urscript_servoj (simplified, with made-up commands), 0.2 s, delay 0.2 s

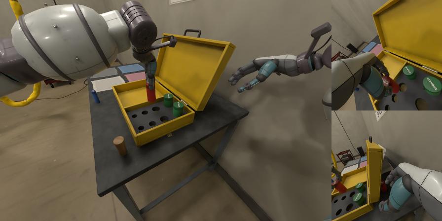R joints 26 59 51 128 82 -84 60, 556 -477 238, 31 62 -72, 89 -45 -1, 64, tips 21 15 153, 30 100 155, 6 101 155. L joints 131 17 -78 100 63 -88 65, 753 -158 208, 0 0 -100, -97 26 0, 34, tips 21 -31 153, 30 -84 154, 5 -86 154. Torso joints 278. Base. Head -22 38. Camera 258 -32 440, 73 -29 -61, -37 -93 0
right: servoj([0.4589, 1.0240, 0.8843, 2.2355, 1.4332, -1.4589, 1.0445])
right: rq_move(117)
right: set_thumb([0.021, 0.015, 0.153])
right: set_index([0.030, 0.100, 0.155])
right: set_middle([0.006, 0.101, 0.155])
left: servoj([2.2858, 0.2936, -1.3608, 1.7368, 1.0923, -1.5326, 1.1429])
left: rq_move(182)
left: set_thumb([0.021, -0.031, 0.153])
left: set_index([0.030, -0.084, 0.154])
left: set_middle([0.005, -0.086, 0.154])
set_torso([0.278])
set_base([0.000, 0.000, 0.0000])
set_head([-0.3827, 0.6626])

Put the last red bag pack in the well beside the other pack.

right: servoj([0.4929, 1.0071, 0.7555, 2.0192, 1.6032, -1.3916, 0.6699])
left: servoj([2.2608, 0.2580, -1.3927, 1.7033, 1.0536, -1.4876, 1.1439])
left: rq_move(214)
left: set_thumb([0.023, -0.053, 0.147])
left: set_index([0.029, -0.070, 0.151])
left: set_middle([0.006, -0.078, 0.151])
set_base([0.000, 0.000, -0.0001])
